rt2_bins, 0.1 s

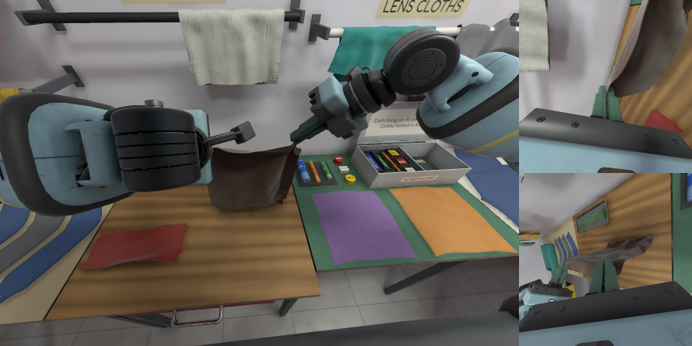R 515 -118 1096, 29 61 -74, 8 -78 -62, 2. L 509 79 1083, 81 1 -59, -59 0 -81, 2. Base. Head -5 45. Camera 195 -7 1313, 70 -6 -71, -9 -100 0

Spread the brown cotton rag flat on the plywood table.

0 121 128 123 125 130 129 255 121 128 123 128 134 128 254 128 128 128 128 128
